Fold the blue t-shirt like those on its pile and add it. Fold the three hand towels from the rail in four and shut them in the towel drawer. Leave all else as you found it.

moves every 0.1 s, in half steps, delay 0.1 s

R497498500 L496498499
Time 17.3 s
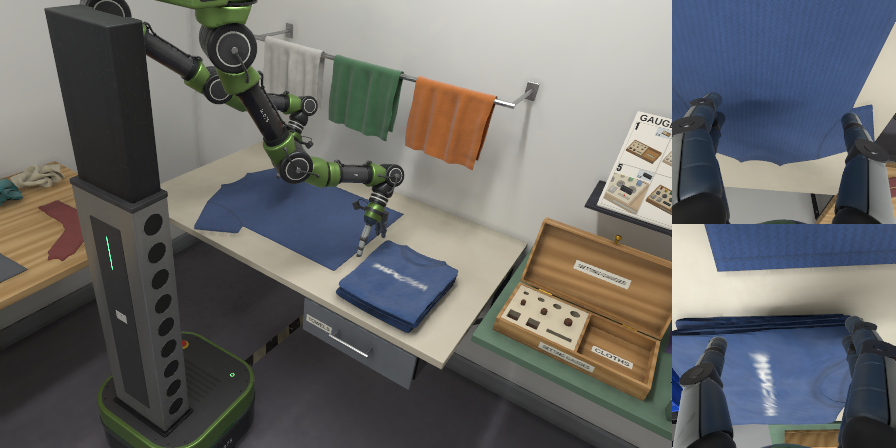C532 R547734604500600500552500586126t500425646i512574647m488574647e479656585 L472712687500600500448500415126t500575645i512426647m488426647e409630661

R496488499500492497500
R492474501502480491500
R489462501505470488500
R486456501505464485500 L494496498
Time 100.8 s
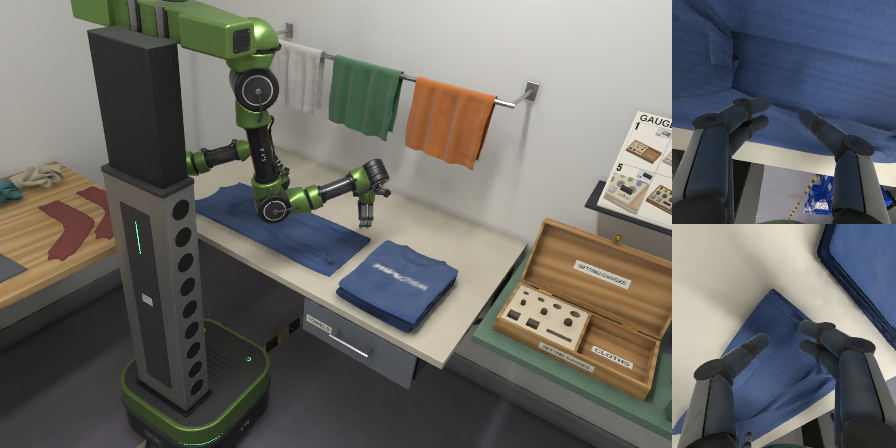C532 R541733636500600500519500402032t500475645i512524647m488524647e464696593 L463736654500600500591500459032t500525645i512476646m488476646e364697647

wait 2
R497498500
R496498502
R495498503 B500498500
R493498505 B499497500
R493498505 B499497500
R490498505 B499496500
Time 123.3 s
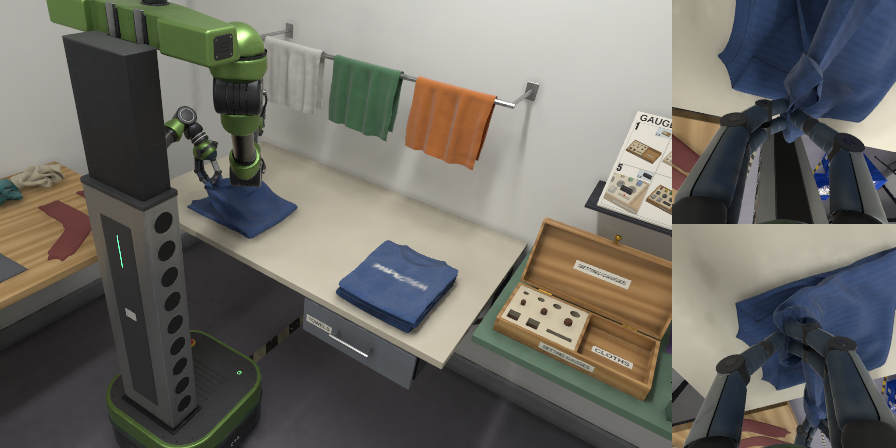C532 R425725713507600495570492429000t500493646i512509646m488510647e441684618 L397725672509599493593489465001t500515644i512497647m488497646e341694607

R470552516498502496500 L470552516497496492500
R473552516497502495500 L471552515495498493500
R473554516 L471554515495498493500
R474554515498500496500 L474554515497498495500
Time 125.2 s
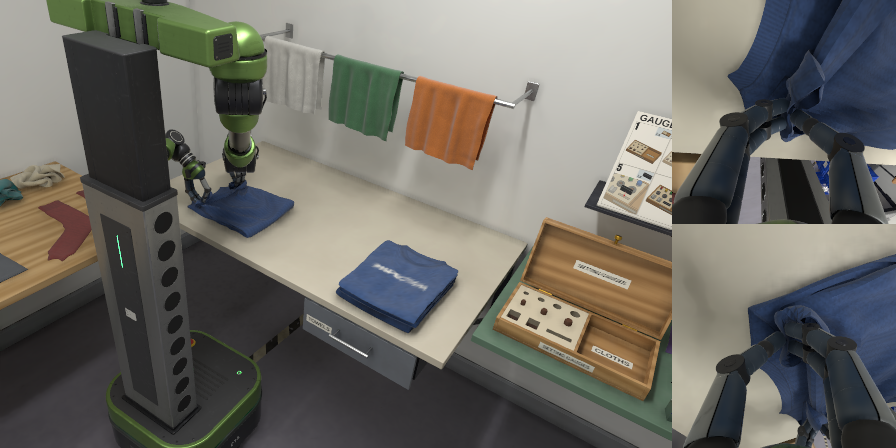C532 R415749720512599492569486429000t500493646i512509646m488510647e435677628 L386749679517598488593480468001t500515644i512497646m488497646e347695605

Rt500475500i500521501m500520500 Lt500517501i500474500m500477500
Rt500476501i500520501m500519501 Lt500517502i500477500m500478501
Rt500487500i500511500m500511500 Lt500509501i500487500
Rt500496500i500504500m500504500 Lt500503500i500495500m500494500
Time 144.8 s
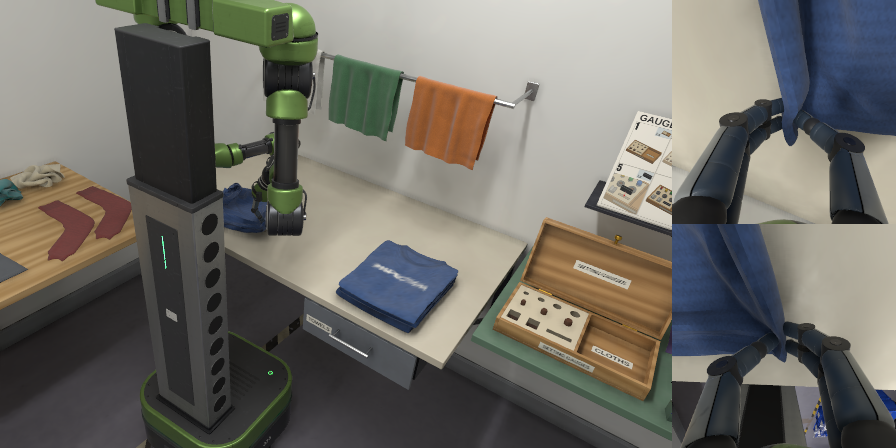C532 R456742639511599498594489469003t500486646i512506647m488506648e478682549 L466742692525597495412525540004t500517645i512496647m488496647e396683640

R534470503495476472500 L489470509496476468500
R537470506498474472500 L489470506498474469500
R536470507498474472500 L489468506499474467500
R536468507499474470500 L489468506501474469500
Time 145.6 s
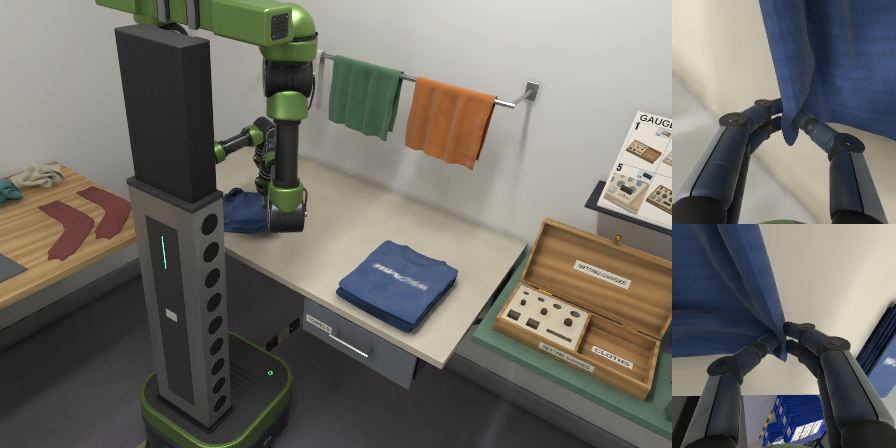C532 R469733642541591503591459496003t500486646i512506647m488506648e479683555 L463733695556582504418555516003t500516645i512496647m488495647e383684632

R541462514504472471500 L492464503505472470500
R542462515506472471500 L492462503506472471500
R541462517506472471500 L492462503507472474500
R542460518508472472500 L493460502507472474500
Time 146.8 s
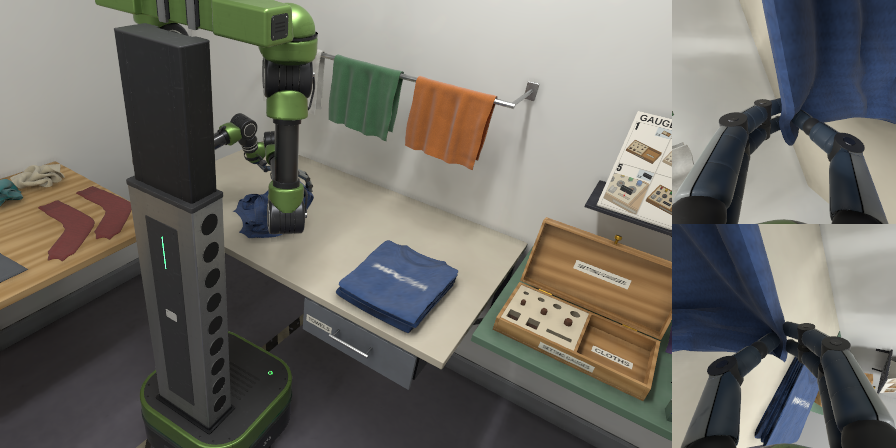C532 R490713653566564539561424524002t500487646i512506647m488506648e479682552 L461714699573553544445583492003t500516645i512496647m488495647e368683618

R535456530513474482500 L499454504509474487500
R536454531513476482500 L500456503509476489500
R535454533513476485500 L499454504508476491500
R532454533512478486500 L500454506507478492500
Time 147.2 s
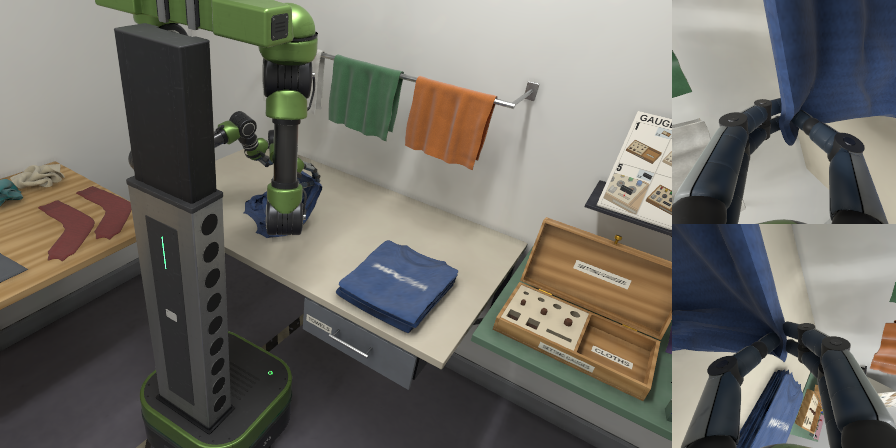C532 R496706658565555552549417526002t500487645i512506647m488506648e478682550 L461706700570545556452587489003t500516645i512496647m488495647e365682617

R529454533512478486500 L502452507507478492500
R529452533510480488500 L503452508505478494500
R528452535512480489500 L503452508505480494500
R528450535511480491500 L505450510504480495500
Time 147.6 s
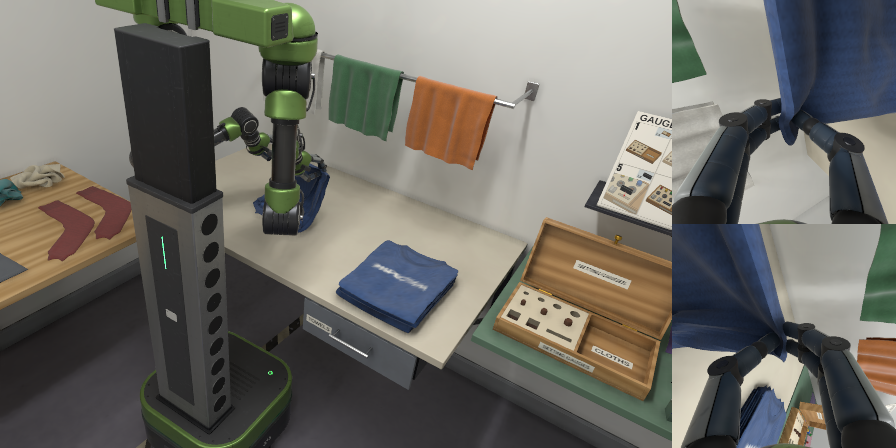C532 R501699664562547563540412526002t500487645i512506647m488506648e476682550 L461699701564540566457589487003t500516645i512496647m488495647e365683619

R527450536509482492500 L505450510504482498500
R527448536508482494500 L508448512504482498500
R524450537507484495500 L507448514501484498500
R522448535507486495500 L508448518501486498500
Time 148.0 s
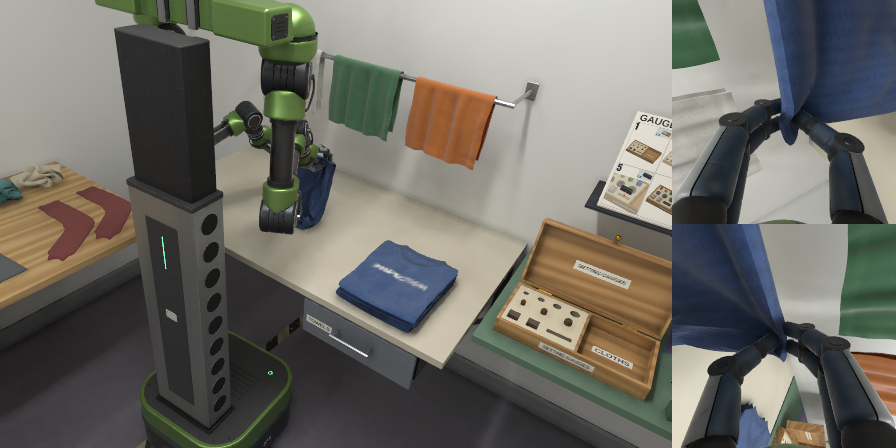C532 R505691670556541572533409525002t500487645i512506647m488506648e474683554 L462691703557538573460590484003t500516645i512496647m488495647e368683622

R521450534504488495500 L508450518501488498500
R516454527 L507456517
R511464520 L505464512500494500500
R506478511501498498500 L502478507
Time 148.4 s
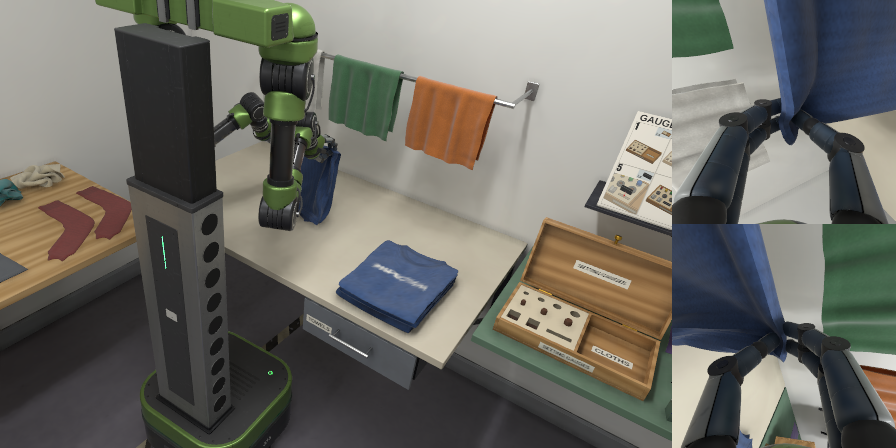C532 R508684676552538577530408525002t500487645i512506647m488506648e473684561 L463684706552537577462591482003t500516645i512496647m488495647e374684626

hold
hold
hold
L498498499
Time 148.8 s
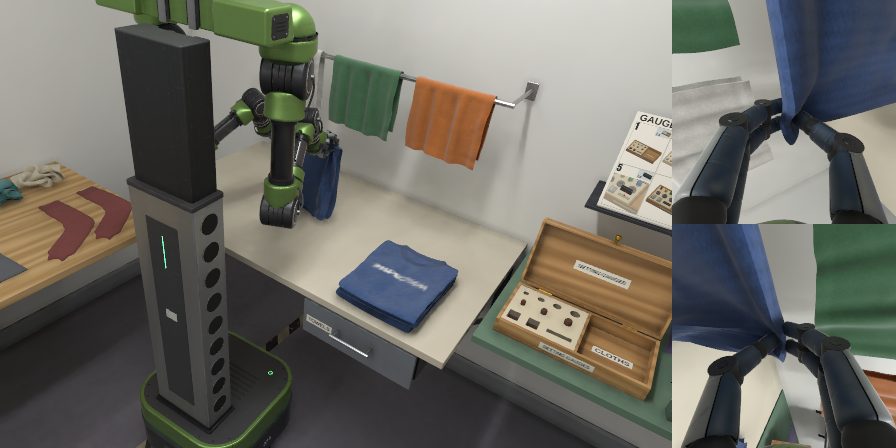C532 R509681677551538577529408525002t500487645i512506647m488506648e474684563 L464681707551538577462590481003t500516645i512496647m488495647e377684627

R498498499
R498496499 L498498499
R498488499e500490500 L498490499e498490499
R500474497e500476500 L498474499e498476499
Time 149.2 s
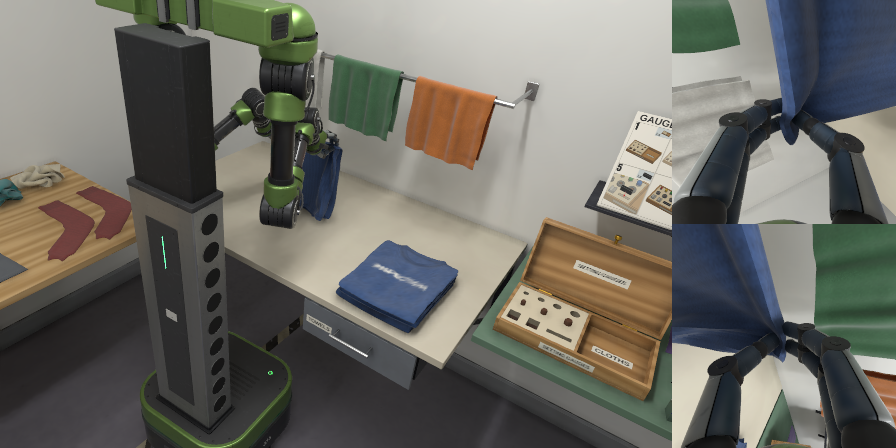C532 R509681677551537577529408525002t500487645i512506647m488506648e474684563 L464681707551538577462591481003t500516645i512496647m488495647e377684628

R500456497e500460500 L498456499e500460500
R500440497e500450506 L498440499e503450503
R498432499e500446506 L498432499e505444504
R498432499e500444506 L498432499e503442503
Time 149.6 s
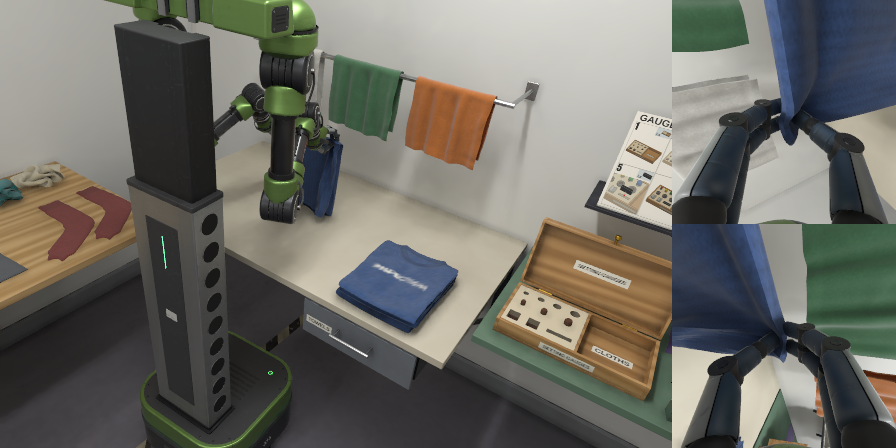C532 R509675677551537577529408525002t500487645i512506647m488506648e474679564 L464676707551538577462591481003t500516645i512496647m488495647e377680628

R498438499e500442503 L498436499e502442501
R500440497e500442500 L497440497e500442500
R500442497e500442500 L497440497e498442499
R498442496e498442499 L498442496e498442499
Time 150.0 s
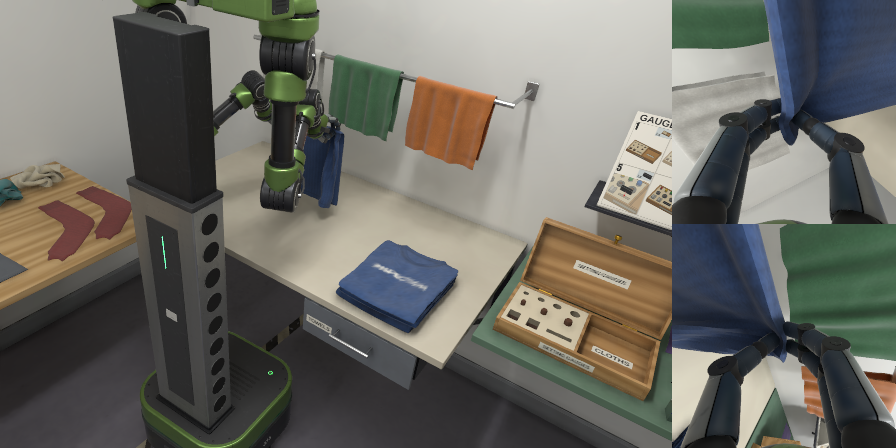C532 R509665677551537577529408525002t500487645i512506647m488506648e474670564 L464665707551538577462591481003t500516645i512496647m488495647e378670628

R497444497e498442499 L500442497e498442499
R497450497e500442494 L498450499e495442496
R498462499e498450493 L498462499e493452496
hold
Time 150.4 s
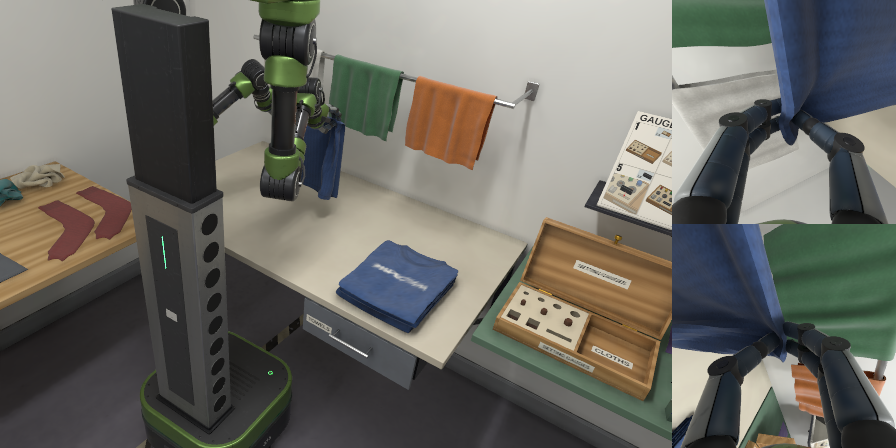C532 R509656677551537577529408525002t500487645i512506647m488506648e474661564 L464656707551538577462591481003t500516645i512496647m488495647e378661628

hold
R500496497
hold
hold
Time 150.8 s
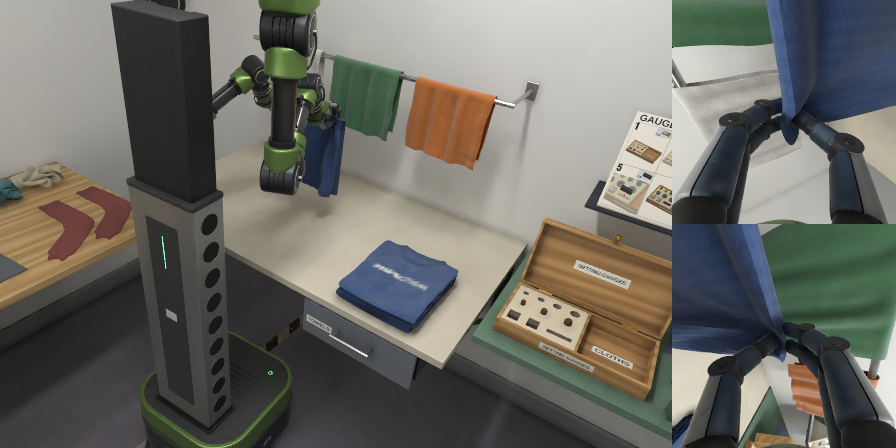C532 R509654677551537577529408525002t500487645i512506647m488506648e474657563 L464654707551538577462591481003t500516645i512496647m488495647e377657627

hold
hold
hold
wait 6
B500499500
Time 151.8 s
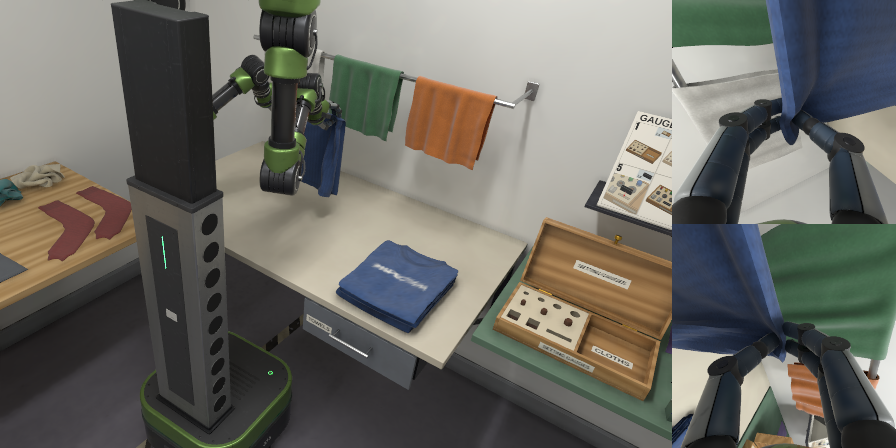C532 R509654677551537577529408525002t500487645i512506647m488506648e474657563 L464654707551538577462591481003t500516645i512496647m488495647e377657628

B498494500
B496487500
B494480500
B492473500
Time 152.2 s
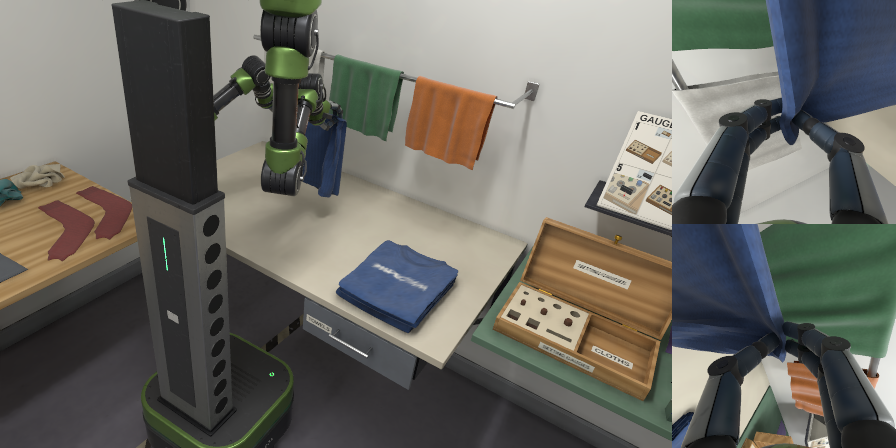C532 R511654675552537577529408526002t500487645i512506647m488506648e476657561 L466654705551538577462591481003t500516645i512496647m488495647e379657625

B489466500
B487459500
B486454500
B485449501
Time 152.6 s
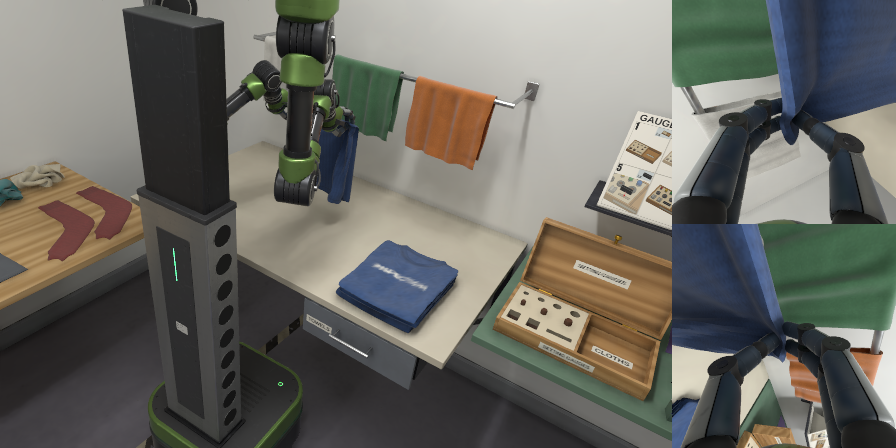C532 R522654662552537577529408525002t500487645i512506647m488506648e485657550 L477654692551538577462591481003t500516645i512496647m488495647e389657614

B483445501
B482441500
B481438500
B480435500
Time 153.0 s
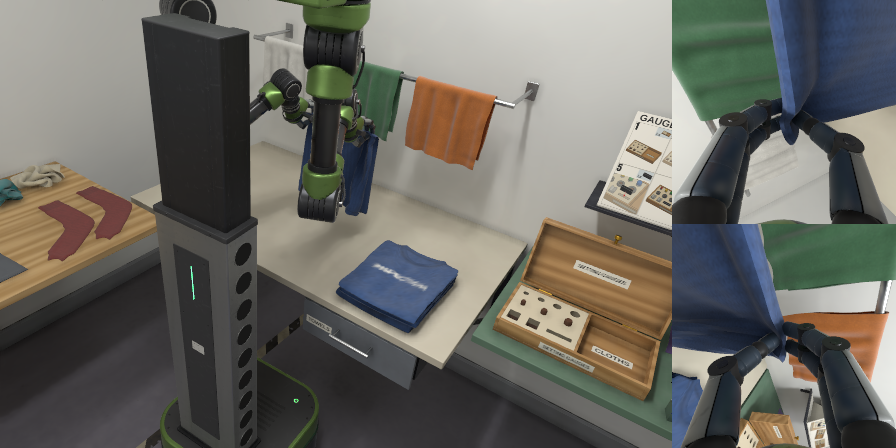C532 R539654644551537577529408525002t500487645i512506647m488506648e502657532 L494654674551538577462591481003t500516645i512496647m488495647e405657596

B479433500
B479432500
B479432500
B479433500
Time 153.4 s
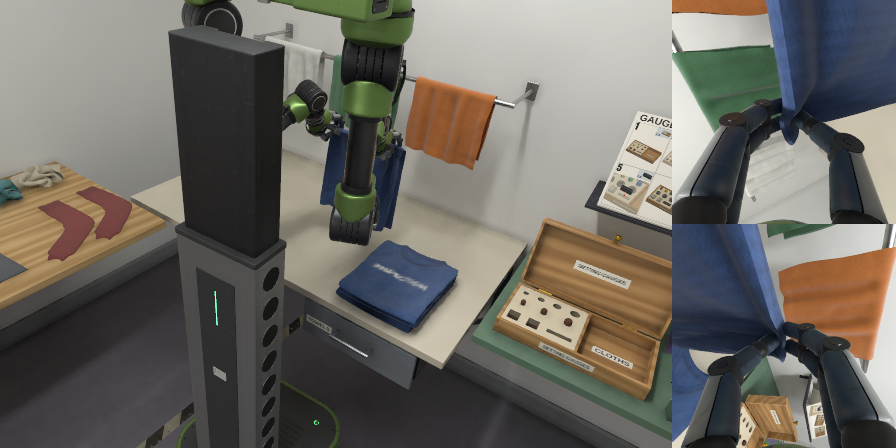C532 R560654621551537577529408525002t500487645i512506647m488506648e522657510 L514654650551538577462591481003t500516645i512496647m488495647e425657574

B480434501
B481436501
B482440500
B483444500
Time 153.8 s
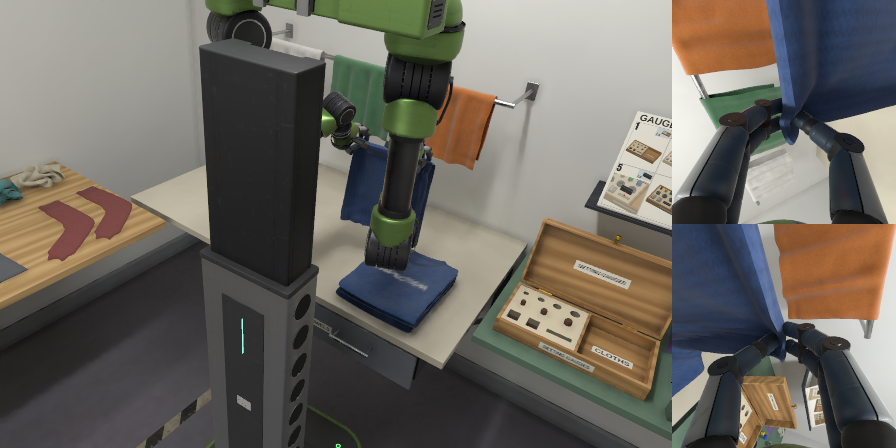C532 R579654599551537577529408525002t500487645i512506647m488506648e542657488 L534654629551538577462590481003t500516645i512496647m488495647e445657551

B484448500
B485452500
B487458500
B489464500
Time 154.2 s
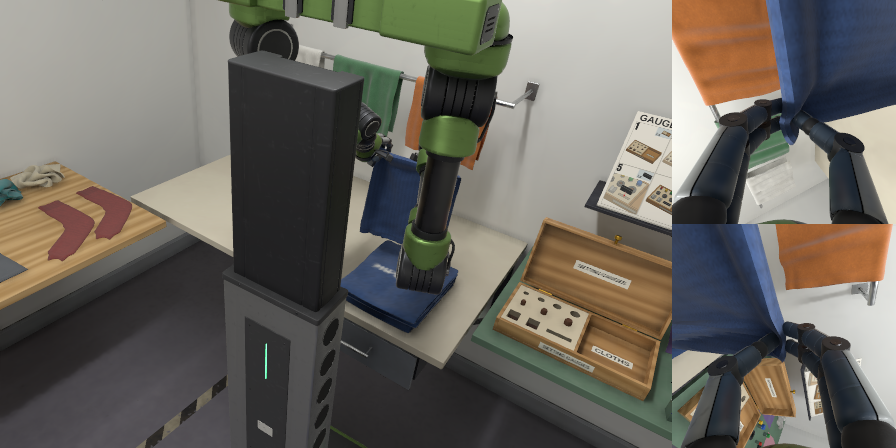C532 R595654582551537577529408525002t500487645i512506647m488506648e558657470 L549654611551538577462590481003t500516645i512496647m488495647e461657534

B491471500
B493478500
B495485500
B498492500
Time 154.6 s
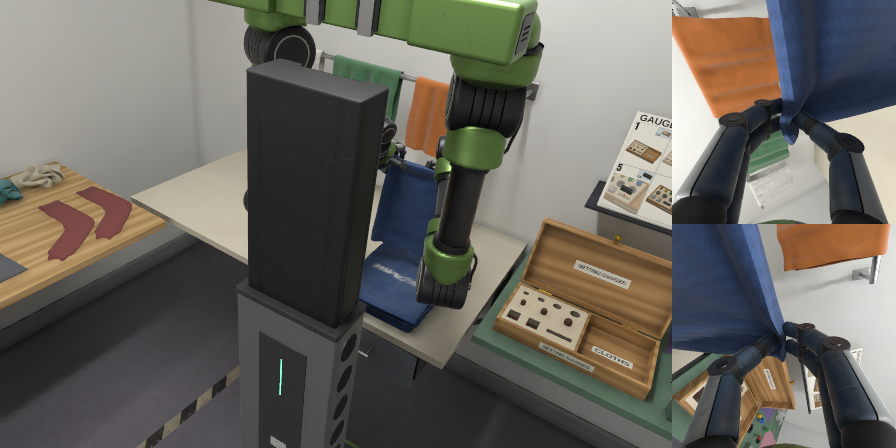C532 R603654572551537577529408525002t500487645i512506647m488506648e567657460 L558654602551538578462590481003t500516645i512496647m488495647e470657523

hold
hold
hold
hold
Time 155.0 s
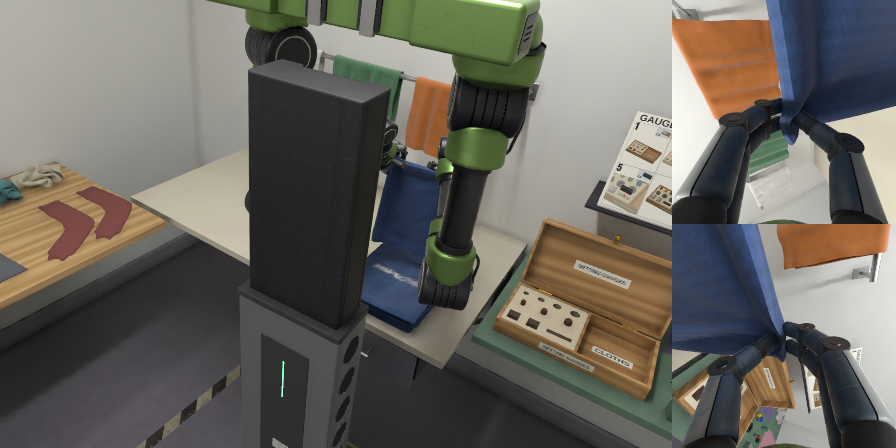C532 R603654572551537577529408525002t500487645i512506647m488506648e568657458 L558654602551538577462591481003t500516645i512496647m488495647e471657522

hold
hold
hold
hold
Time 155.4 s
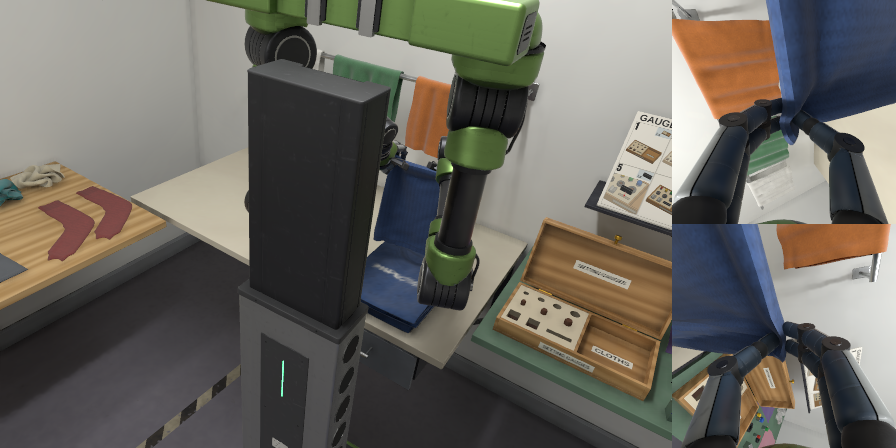C532 R604654572551537577529408525002t500487645i512506647m488506648e568657458 L558654601551538577462591481003t500516645i512496647m488495647e471657522

hold
hold
hold
hold
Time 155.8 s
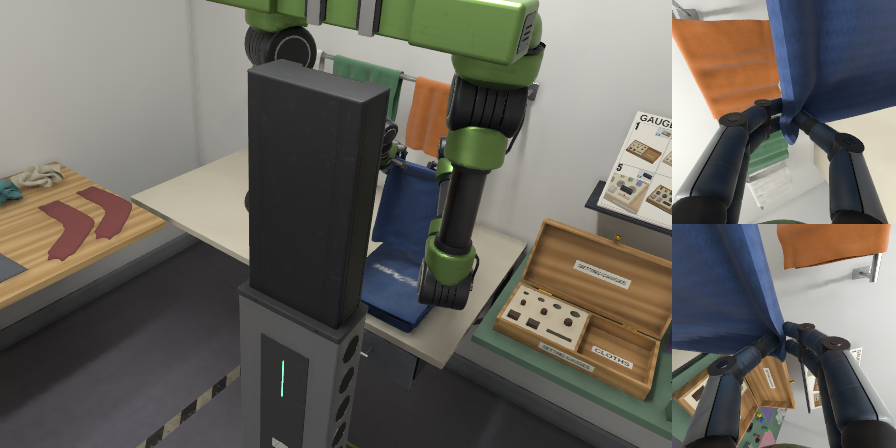C532 R603654572551537577529408525002t500487645i512506647m488506648e568657458 L558654602551538577462591481003t500516645i512496647m488495647e471657522

hold
hold
hold
hold
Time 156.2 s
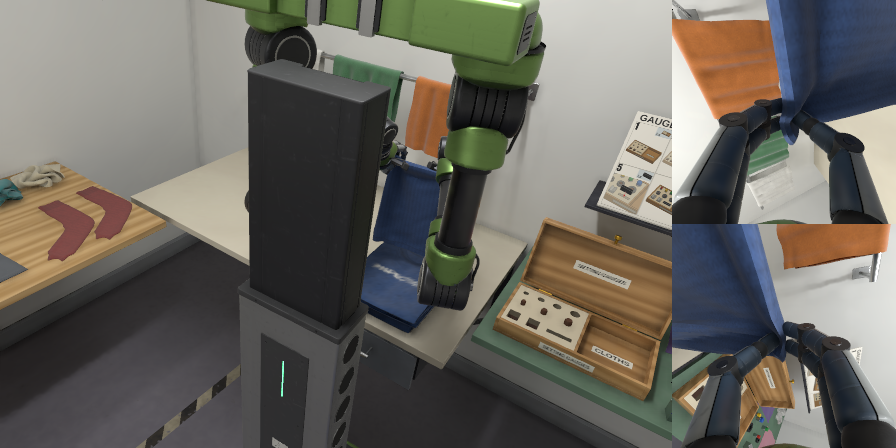C532 R603654572551537577529408525002t500487645i512506647m488506648e568657458 L558654602551538577462591481003t500516645i512496647m488495647e471657522

hold
hold
hold
hold
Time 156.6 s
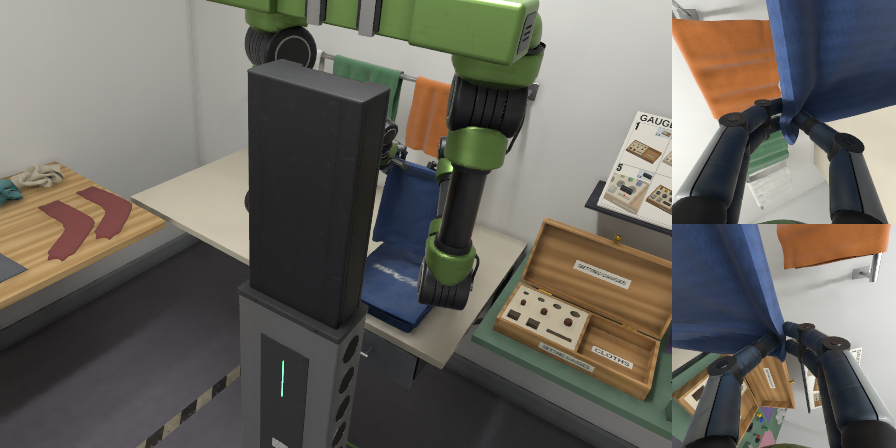C532 R603654572551537577529408525002t500487645i512506647m488506648e568657458 L558654602551538577462591481003t500516645i512496647m488495647e471657522

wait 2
R505498507 L503498505
R510496516 L510496516
R518496528 L519496530
R525494538 L526494541
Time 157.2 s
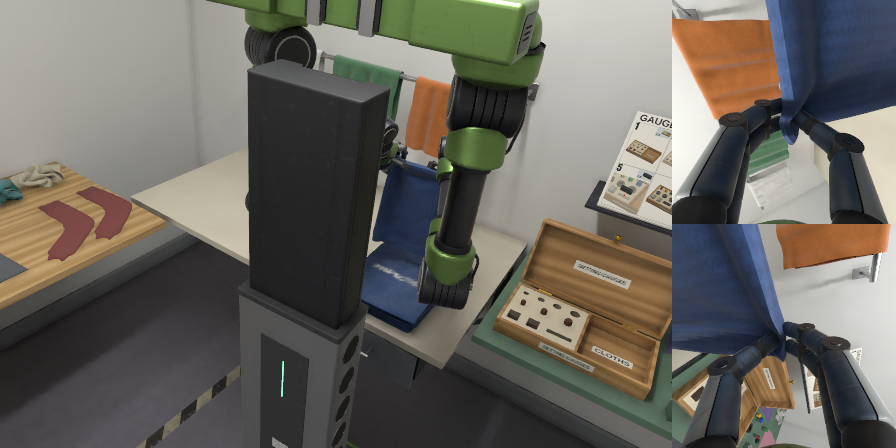C532 R604654573551537577529408525002t500487645i512506647m488506648e568657459 L558654602551538577462591481003t500516645i512496647m488495647e472657522

R529494546 L529494546
R532494549499500502500 L529494549
R532494549 L529494549499500502500
R532492549 L530494547
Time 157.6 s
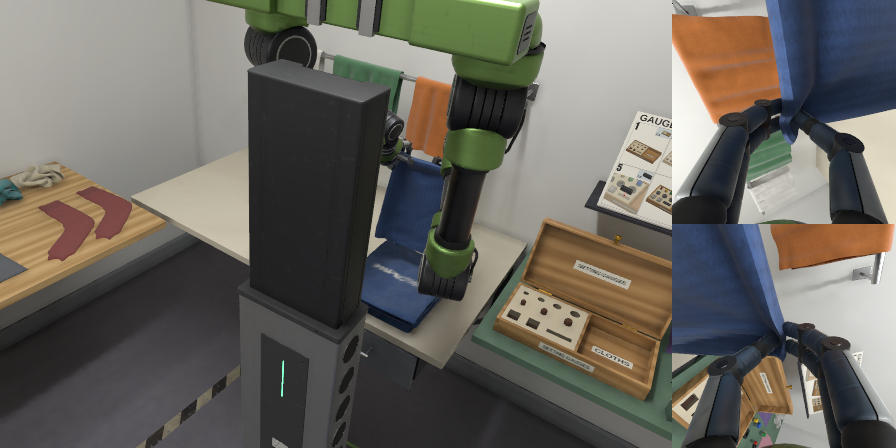C532 R609653580551538577529408526002t500487645i512506647m488506648e570657467 L563653610551538577462590481003t500516645i512496647m488495647e479657527

R532494549 L532494549
R532496549 L532494549
R531498550 L531496550
R532498549499500502500 L531498550
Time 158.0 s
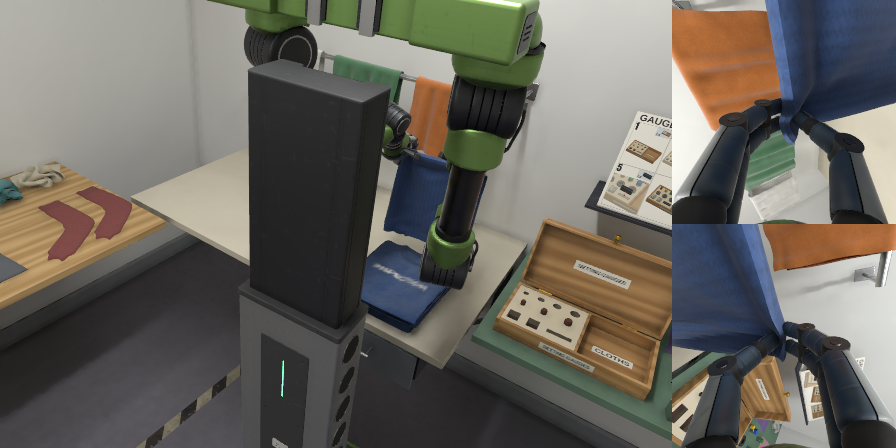C532 R614653588551538577530408526002t500487645i512506647m488506648e572657476 L568653618551539577461590480003t500516645i512496647m488495647e486656532

R531500550 L531500550497500500500
R532502549 L531502550
R532504549 L531504550
R530508547498500499500 L529508549
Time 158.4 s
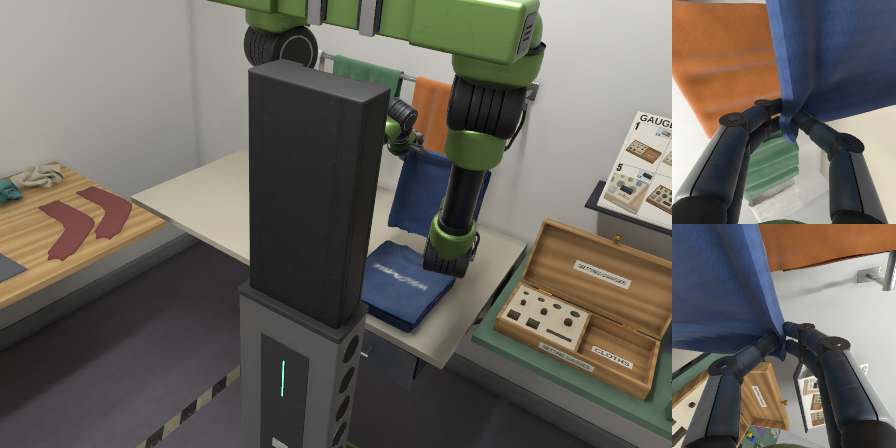C532 R619653596551539577530409527002t500487645i512506647m488506648e575656485 L574653626551539577461590480003t500516645i512496647m488495647e493655538

R529512546497500500500 L529512546499500502500
R527518545 L527518545
R526526543 L524526542
R523532538499500502500 L523534538499500502500
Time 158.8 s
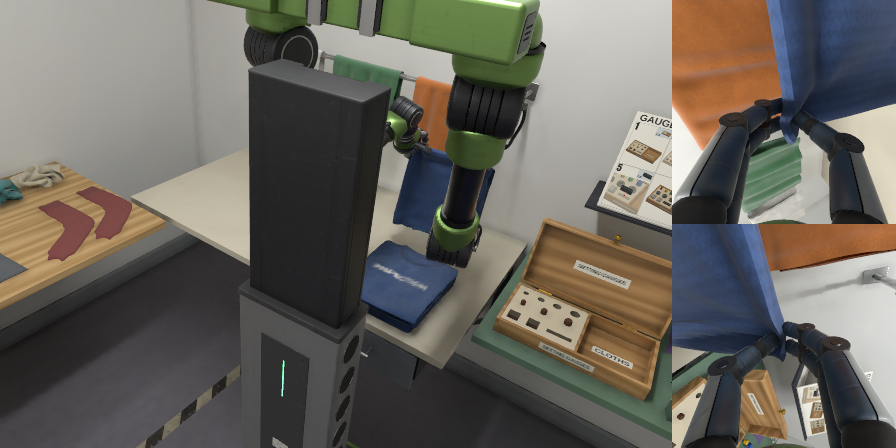C532 R624655604551540576531409528002t500487645i512506647m488506648e577654492 L579655634550540576460589479003t500516645i512496647m488495647e498653543

R518542526 L516542527496500502500
R511548515497500503500 L510548516
R500554500 L500552500496500502500
R492552488496500502500 L492552488
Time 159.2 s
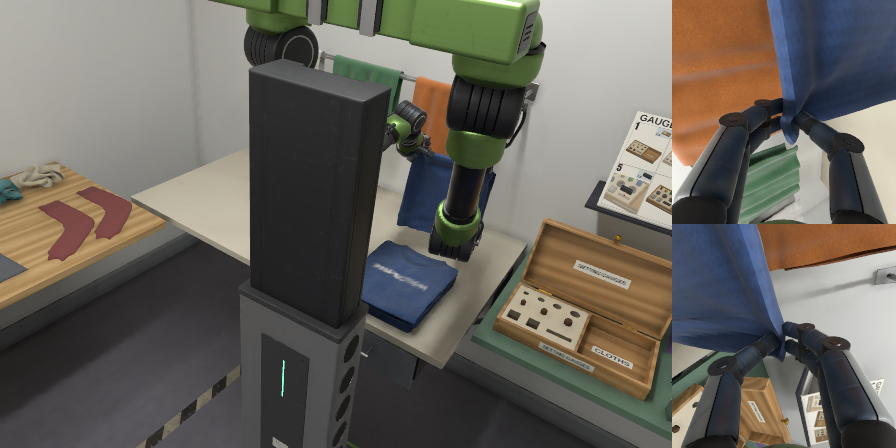C532 R628661610550541576532409529002t500487645i512506647m488506648e579653495 L582662639550542576460589478003t500516645i512496647m488496647e500651546

R482546474 L482546474497500503500
R476536463496500502500 L475538462
R471528454 L470528455496500502500
R468522451497500503500 L468522451
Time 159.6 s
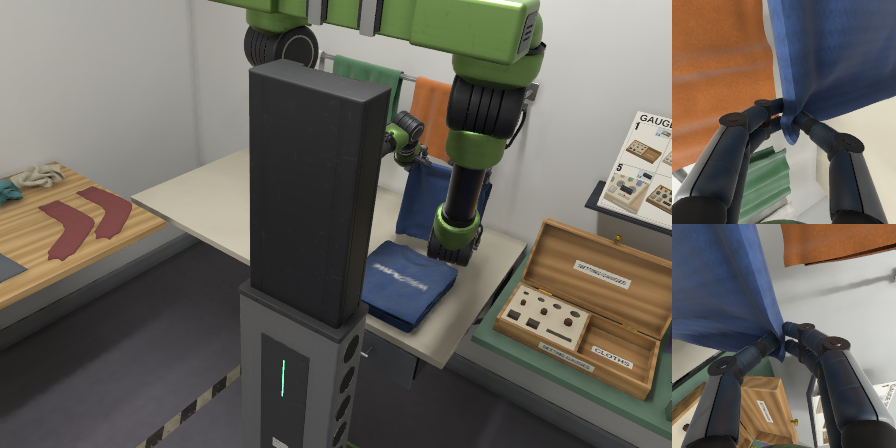C532 R626669607550544575532410530002t500487645i512506647m488506648e578654491 L580669637549544575458588476003t500516645i512496647m488496647e497653544

R468520449497500503500 L468520451496500502500
R468520451 L468520451
R468524451496500502500 L468524451497500503500
R468524451 L468524451
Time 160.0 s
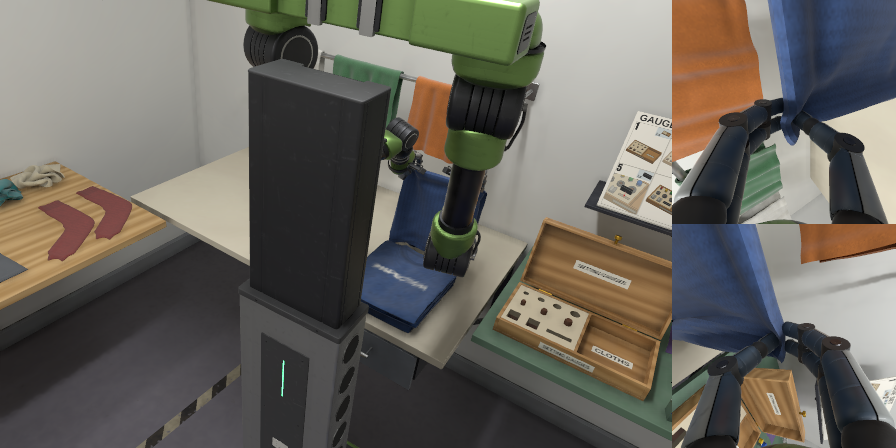C532 R621673599549545574534411532002t500487645i512506647m488506648e575656484 L576673629549546574458587475003t500516645i512496647m488496647e492655538

R470524453 L468526451497500503500
R470526453497500500500 L468526451
R470528453497500503500 L467526453497500500500
R470528453 L468528454497500500500
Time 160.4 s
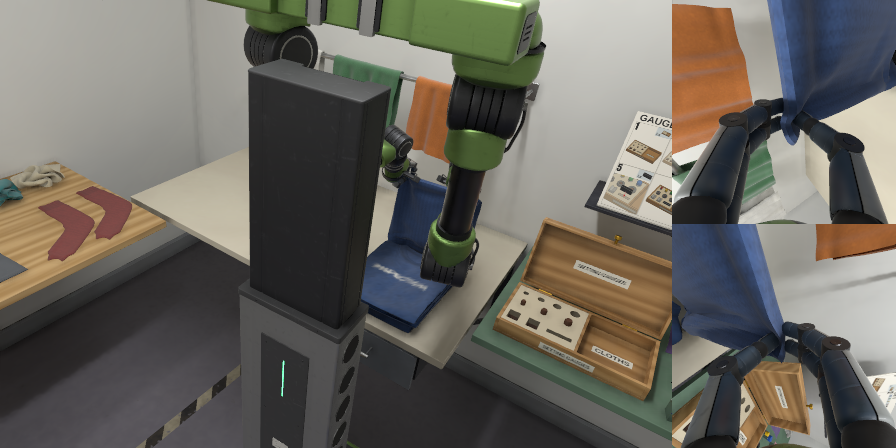C532 R616677592549547573534412533002t500487645i512506647m488506648e572657476 L571677622548547574456586473003t500516645i512496647m488496647e486656533

R470528453497500503500 L468528454
R470528453 L470530453497500503500
R470530453497500500500 L471530454
R471530454497500500500 L470530455496500502500
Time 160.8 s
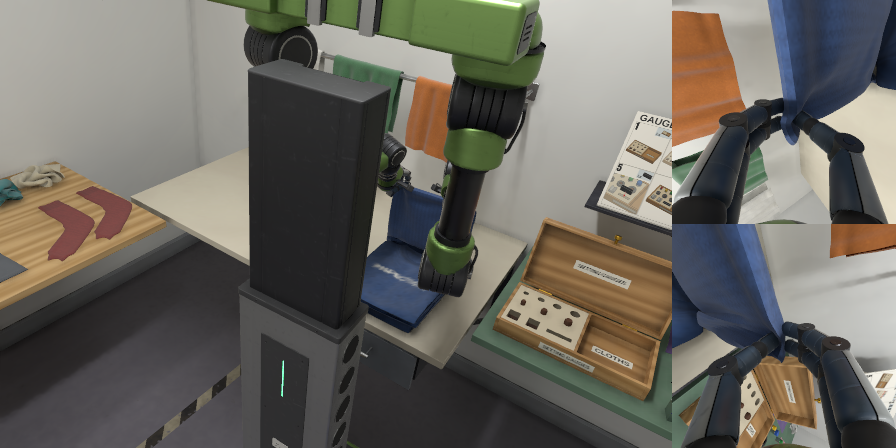C532 R611682585548549573536413534002t500487645i512506647m488506648e570657468 L566682615548549573456585472003t500516645i512496647m488496647e479657527

R470532455 L470530455
R470532455497498503500 L470530455
R471532454 L468532454499500502500
R471532454 L470532455499500502500
